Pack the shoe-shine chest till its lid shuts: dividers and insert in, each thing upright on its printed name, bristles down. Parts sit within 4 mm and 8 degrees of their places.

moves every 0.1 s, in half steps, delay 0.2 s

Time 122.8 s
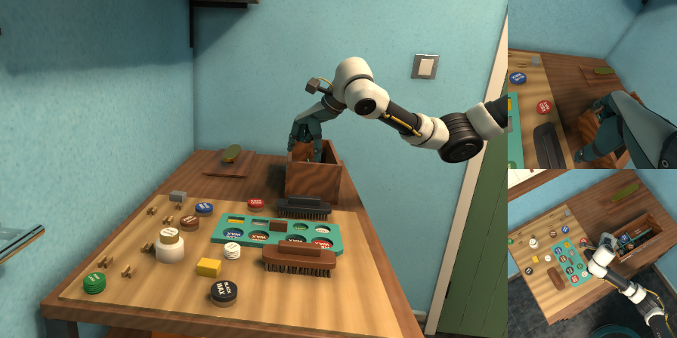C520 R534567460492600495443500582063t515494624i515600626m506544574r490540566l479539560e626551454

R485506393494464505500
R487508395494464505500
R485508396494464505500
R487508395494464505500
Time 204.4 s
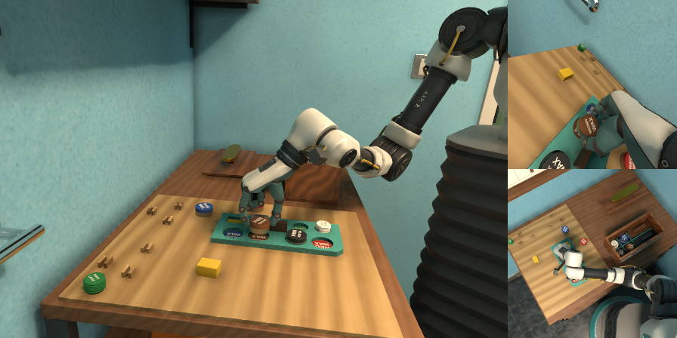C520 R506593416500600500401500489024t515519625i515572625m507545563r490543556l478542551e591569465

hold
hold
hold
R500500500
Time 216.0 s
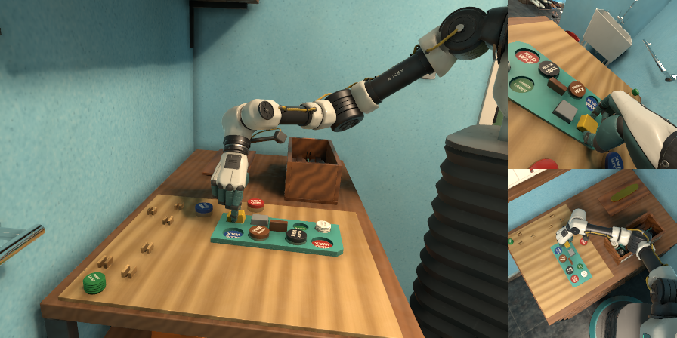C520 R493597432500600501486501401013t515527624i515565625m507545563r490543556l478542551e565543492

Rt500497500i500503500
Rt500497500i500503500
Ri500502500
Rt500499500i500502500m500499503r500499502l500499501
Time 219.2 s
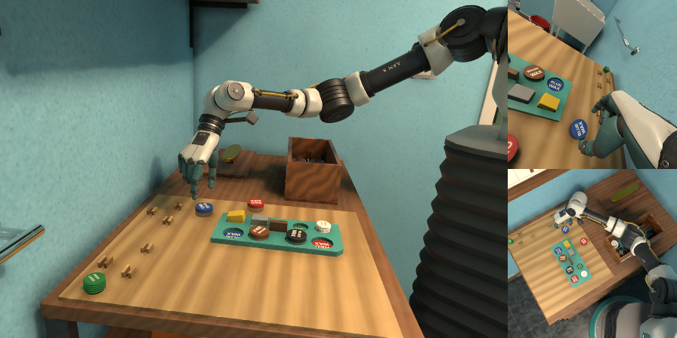C520 R473588445501600500460501408038t515510624i515584625m506543574r490540566l478539559e557536488

hold
R503498500
R503504500
R504516499
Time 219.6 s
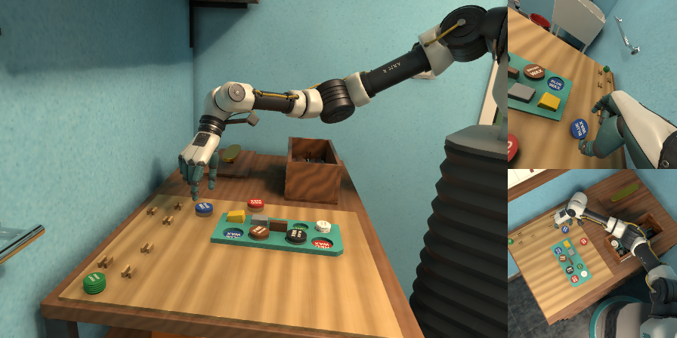C520 R473588445500600501460501408038t515510624i515584625m506543574r490540566l478539559e557537488

R504528499
R506536501500502500500
R503532500
R503526500
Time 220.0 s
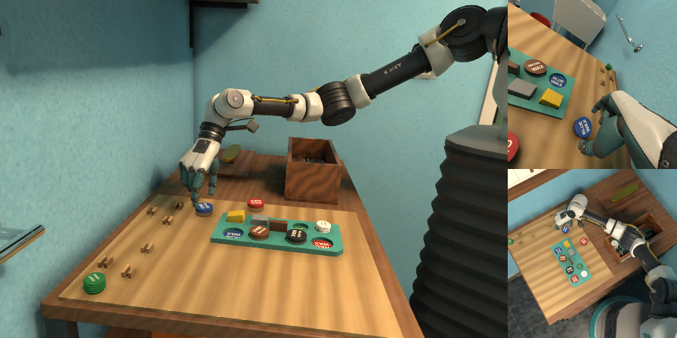C520 R473594445500600501460501408038t515510624i515584625m506543574r490540566l478539559e558538486

R504514499
hold
hold
R503496500
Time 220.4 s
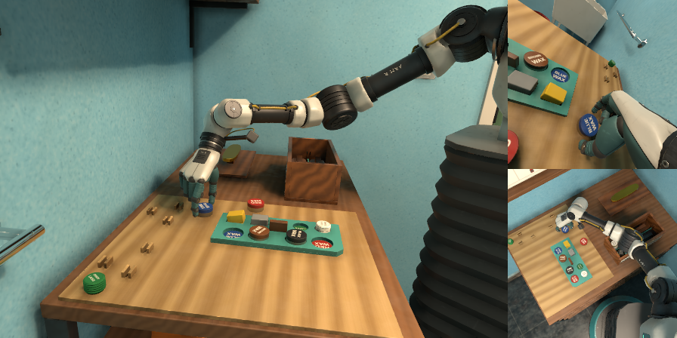C520 R473599445500600501459501409038t515510624i515584625m506543574r490540566l478539559e558540484

hold
hold
Rt500506500i500495500
hold
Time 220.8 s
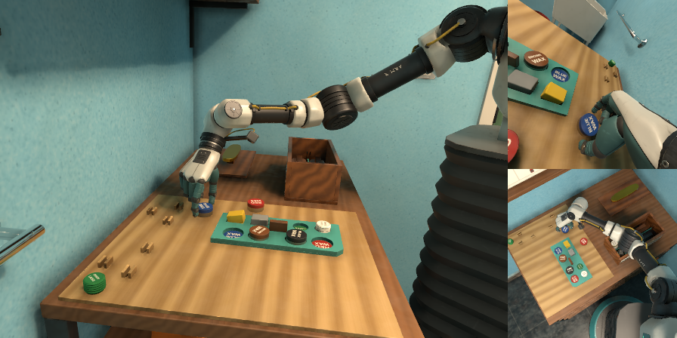C520 R473599445500600501459501409038t515510624i515584625m506543574r490540566l478539559e558540484

Ri500495500
Rt500504500i500495500
Ri500495500
Rt500503500i500495500
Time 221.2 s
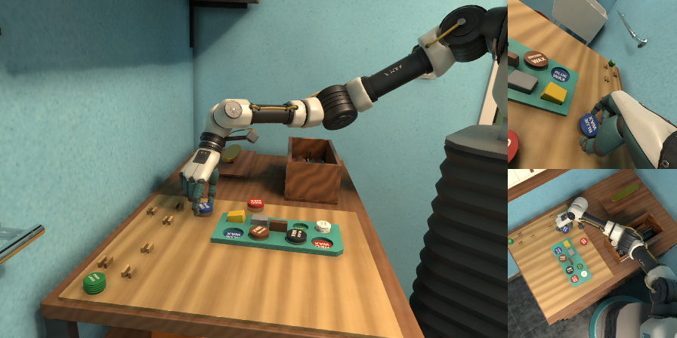C520 R473599445500600501459501409030t515515624i515578625m506543574r490540566l478539559e558540484

Rt500503500i500495500
Rt500504500i500494500
Rt500502500i500497500
Rt501506499i501493498m500500498r500500499l501501499
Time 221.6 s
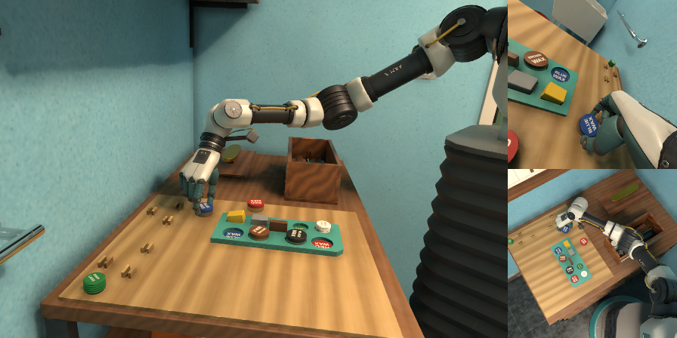C520 R473599445500600501459501409025t515518624i515574626m506543574r490540566l478539559e558540484

Rt501511498i502489497m500500497r500500497l501501497
Rm500500497
R504486499t500512498i501489498m500500497r500500497l501500497
R504468499m500500497r500500497
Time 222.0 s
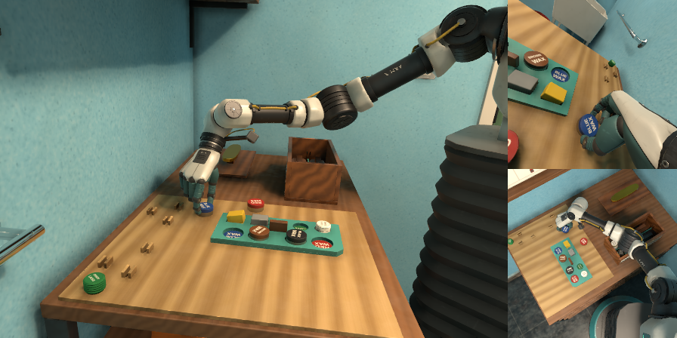C520 R473599445500600501459501409024t515519624i516572625m506543572r490540564l479540557e558540484

R511456486m500500497l500500498
R529454463m500500497r500500497l500500498
R546458439
R554466427t501511498m500500497r500501497l500501498
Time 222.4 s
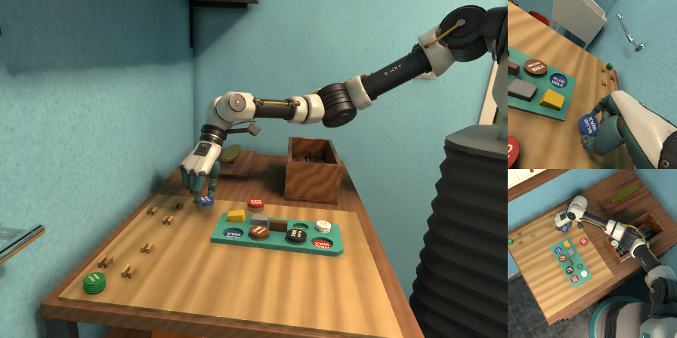C520 R475593443500600501459501409024t515519624i515572625m506543568r490540561l479540554e559539486

R556476420
R556484420
R548500432m500501498r499501499l500501499
R538522448
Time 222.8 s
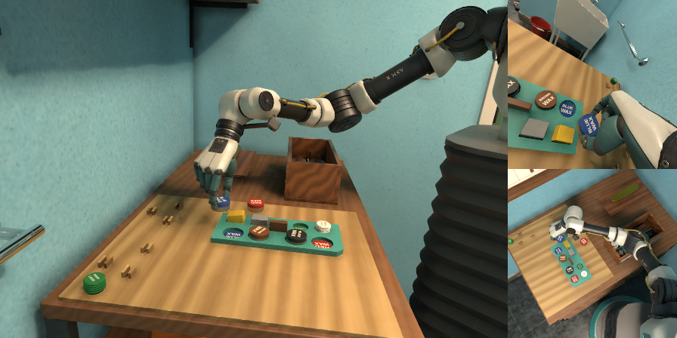C520 R486587427500600501459501409023t515519624i515572625m506543565r490541558l479540552e563543489

R523532468
R513530487m500501499r500501499
R503520497
R503508500
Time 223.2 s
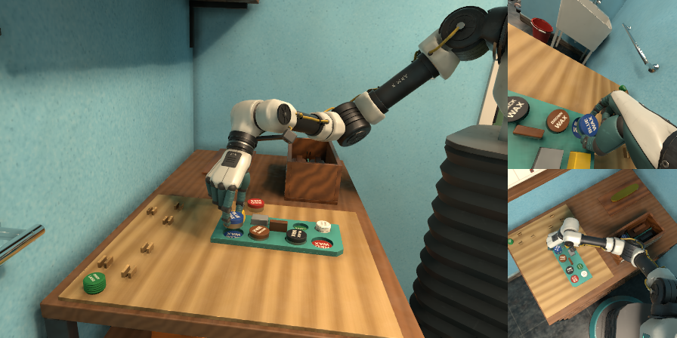C520 R492592417500600501459501409024t515519624i515572625m506544563r490542557l478541551e567551482

hold
hold
hold
R502502499
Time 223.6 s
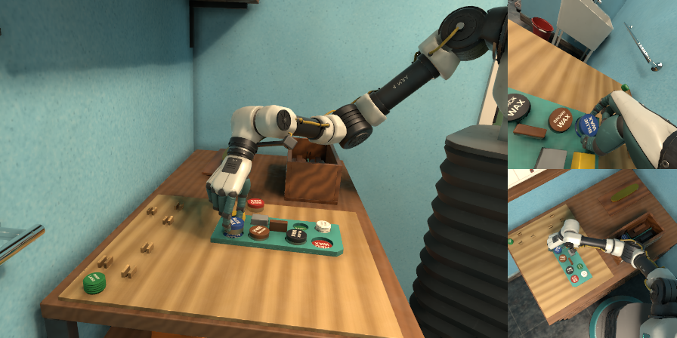C520 R493595417500600501459501409024t515519624i515572625m506545563r490542556l478541551e568552481

R502508499
R502512499
R502510499
R502504499
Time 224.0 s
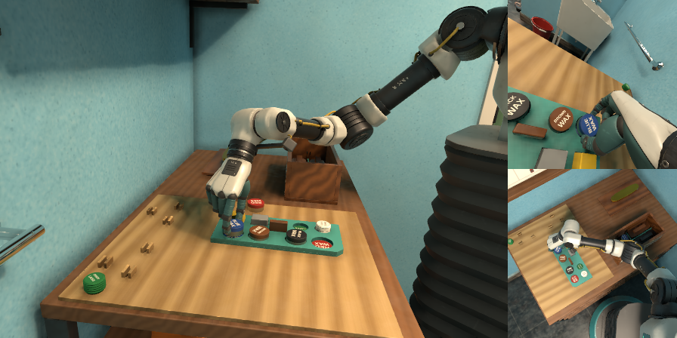C520 R492596417500600501459501409024t515519624i515572625m506545563r490542556l478541551e569553481

hold
hold
R503498500t501508499i501491499
Rt500503500i500497500
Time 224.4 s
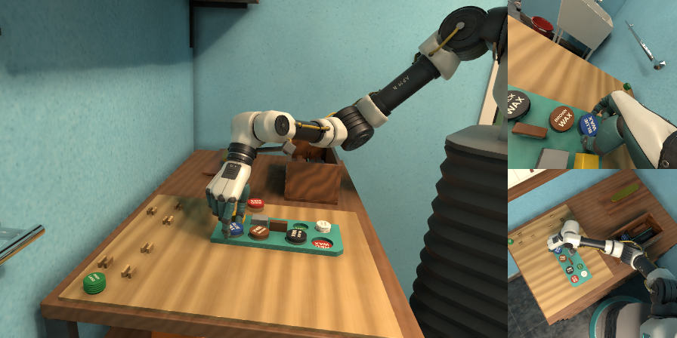C520 R492598417500600501459501409024t515519624i515572625m506545563r490542556l478541551e569553480

Rt500499500i500501500
R503496500t500497500i500503500
Rt500497500i500504500
Rt500497500
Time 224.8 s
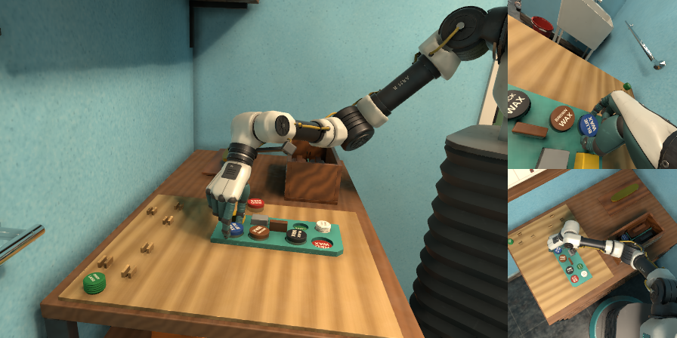C520 R492598417500600501459501409027t515518624i515574625m506545563r490542556l478541551e569553480

Rt500499500i500503500m500499504r500499502l500499502
Rm500499506r500498506l501498505
R502492499m500500506
R502476499m500500506l500499503
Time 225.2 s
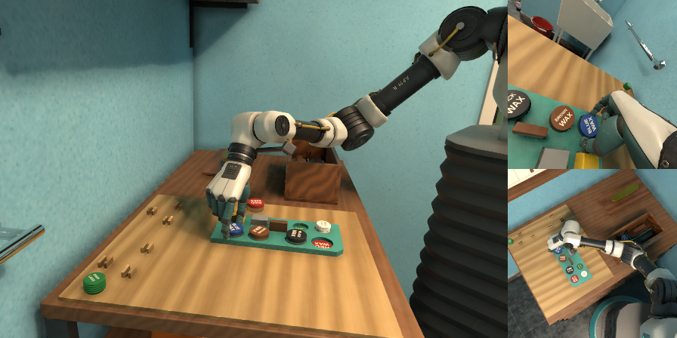C520 R492598417500600501459501409031t515515624i515578625m506544565r490541558l478541552e569553480

R500458503m500500505r500500502l500500502
R485452525501508504500m500499504r500500502
R468454552502516506500r500500502l501500502
R454466571504522507500r500500502
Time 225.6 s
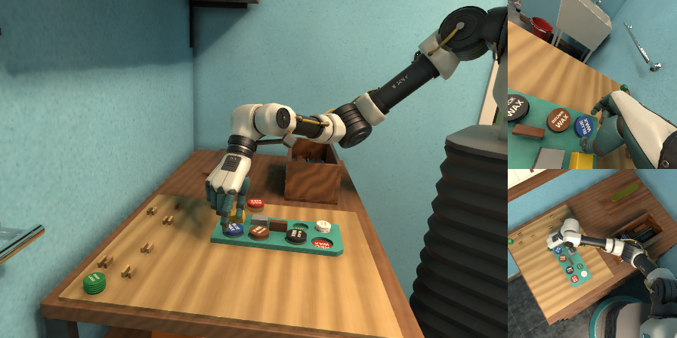C520 R492592418500600501459500409031t515515624i515578625m506544572r490540563l478539557e568552481

R448478581505526509500m500500501r500500502l500500502
R445484584508528509500
R443482585508528509500l500500501
R443482582508528509500
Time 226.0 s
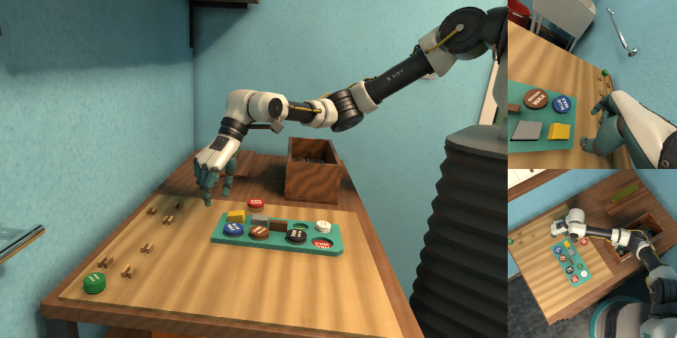C520 R481586434494600504444500417030t515515624i515578625m506543574r490540565l479539559e565544492

R445484581508528509500
R451486573506524508500
R460486561508520506500
R470488545507516505500
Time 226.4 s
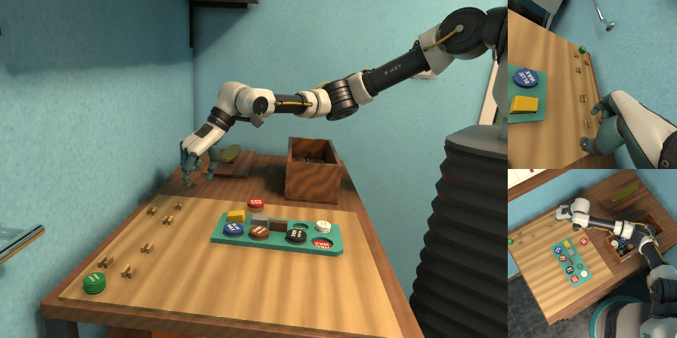C520 R468583452490599511428500431030t515515624i515578625m506543574r490540566l479539560e563537497

R482492528503510503500
R492494512503506503500
hold
hold
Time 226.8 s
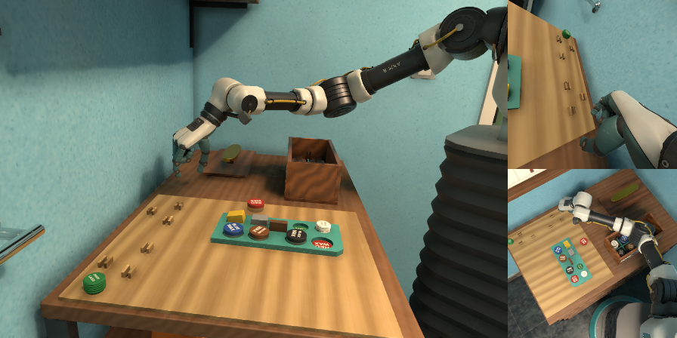C520 R461582462488598515421500439030t515515624i515578625m506543574r490540566l479539560e561535497

R504496499
hold
B504503501
B511507504
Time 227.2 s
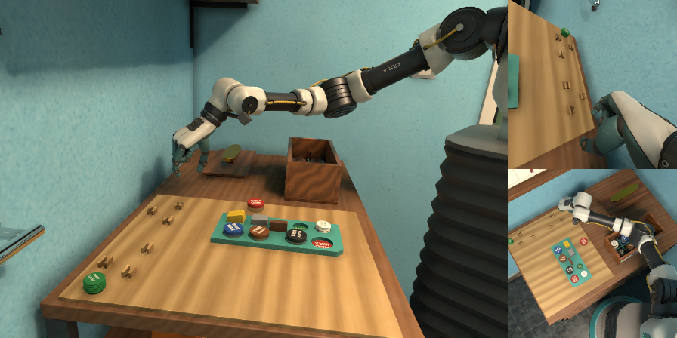C520 R461582462488598516421500439030t515515624i515578625m506543574r490540566l479539560e561535497

B518512506
B526517508
B532521510
B538525512
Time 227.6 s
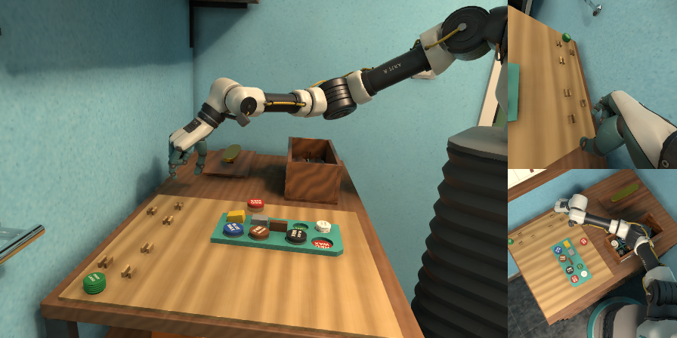C520 R460582453488598516421500438030t515515624i515578625m506543574r490540566l479539560e560535491

B541528513
B545530514
B547532515
B548532516
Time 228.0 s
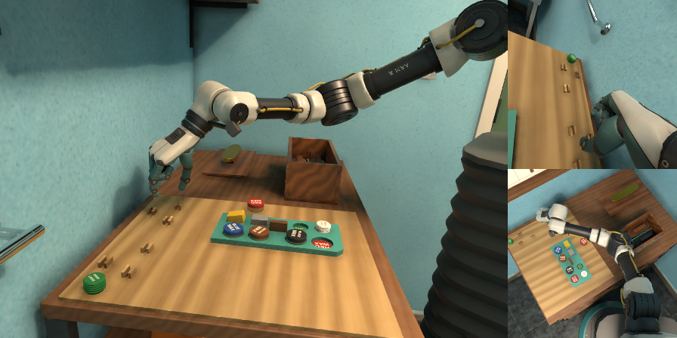C520 R455582425487598516424500435030t515515624i515578625m506543574r490540566l479539560e554535469

B547532516
B545531515
B543529514
B539525512
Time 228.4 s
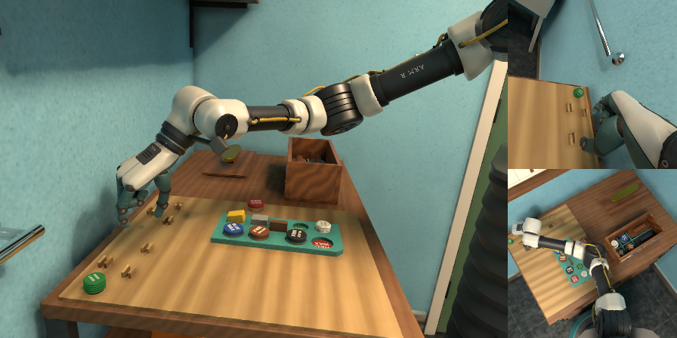C520 R451582390486598515427500432030t515515624i515578625m506543574r490540566l479539560e548535439

B533522510
B527518509
B520514507
B513509504
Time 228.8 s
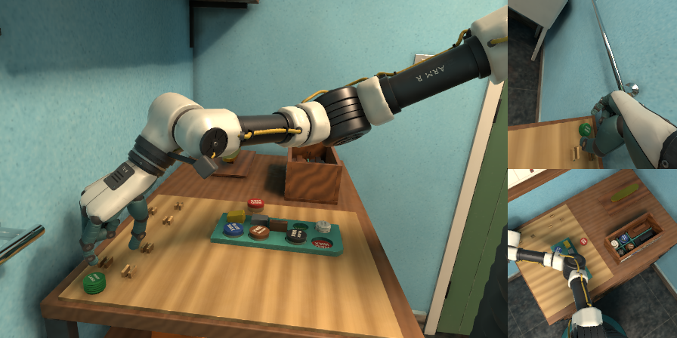C520 R449582364486598515429501429030t515515624i515578625m506543574r490540566l479539560e543535415

hold
hold
hold
hold
